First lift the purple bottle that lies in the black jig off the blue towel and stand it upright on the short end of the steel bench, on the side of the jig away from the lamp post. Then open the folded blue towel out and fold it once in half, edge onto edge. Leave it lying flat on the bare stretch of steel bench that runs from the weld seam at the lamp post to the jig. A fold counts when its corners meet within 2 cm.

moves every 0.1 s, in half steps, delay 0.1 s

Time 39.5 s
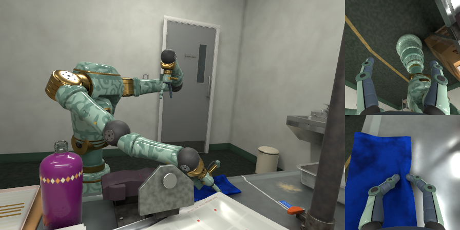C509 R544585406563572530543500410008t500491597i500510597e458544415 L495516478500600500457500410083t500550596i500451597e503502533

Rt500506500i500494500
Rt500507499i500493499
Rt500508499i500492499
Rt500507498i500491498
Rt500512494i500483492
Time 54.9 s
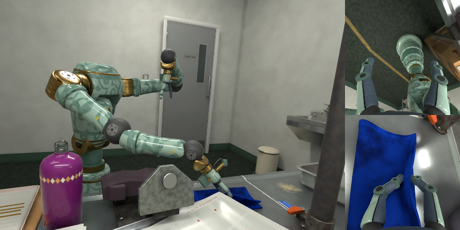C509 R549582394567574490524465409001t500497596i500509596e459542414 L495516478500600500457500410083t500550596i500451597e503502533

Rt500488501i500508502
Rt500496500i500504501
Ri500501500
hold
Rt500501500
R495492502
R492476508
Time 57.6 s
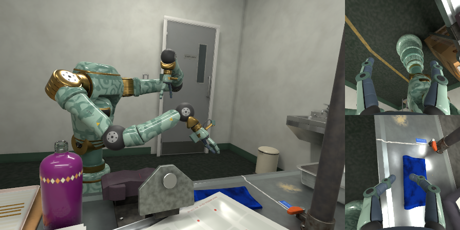C509 R543557421566574490524466409020t500484596i500515597e456549420 L495516478500600500457500410083t500550596i500451597e503501533

done
